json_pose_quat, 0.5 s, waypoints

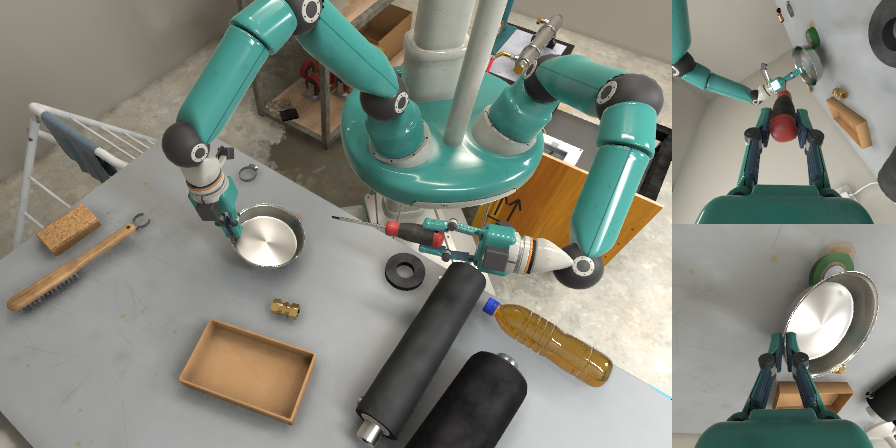R 317 -557 82, 3 13 -99, 26 96 13, 5. L 453 -207 174, -47 -88 -12, 51 -16 -84, 31. Camera 846 -436 814, -57 9 -82, 16 99 0
{"right": {"position": [0.317, -0.557, 0.082], "rotation": [0.007, 0.131, 0.989, 0.064], "gripper": 0.005}, "left": {"position": [0.453, -0.207, 0.174], "rotation": [0.021, 0.373, 0.647, -0.665], "gripper": 0.031}}

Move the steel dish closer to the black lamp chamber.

{"right": {"position": [0.395, -0.459, 0.081], "rotation": [0.009, 0.131, 0.989, 0.070], "gripper": 0.000}, "left": {"rotation": [0.021, 0.373, 0.646, -0.665], "gripper": 0.000}}
